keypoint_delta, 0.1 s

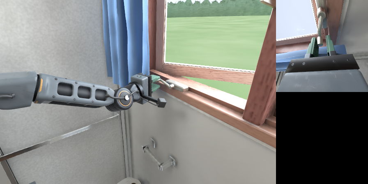R 56 242 603, 67 -1 75, 1 100 1, 25. Camera 1587, -1 43 90, 100 3 0

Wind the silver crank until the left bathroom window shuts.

R500517501500511500500491499
